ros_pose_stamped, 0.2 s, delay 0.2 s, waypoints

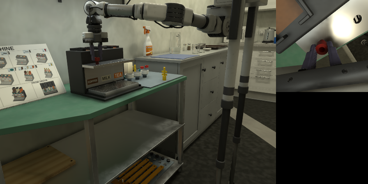R 644 515 997, 1 0 -100, -39 -92 0, 25. Base. Camera -147 1172 1103, 61 -74 -27, -78 -63 -3
pose: {position: {x: 0.6438, y: 0.5153, z: 0.9972}, orientation: {x: 0.980, y: -0.198, z: 0.005, w: 0.000}}
gripper: {position: 0.0251}
base: {forward: 0.0000, left: 0.0000, turn_left: 0.000}

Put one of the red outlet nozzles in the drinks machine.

pose: {position: {x: 0.6440, y: 0.5146, z: 0.9801}, orientation: {x: 0.980, y: -0.198, z: 0.006, w: 0.000}}
gripper: {position: 0.0000}
base: {forward: 0.0001, left: -0.0004, turn_left: 0.000}
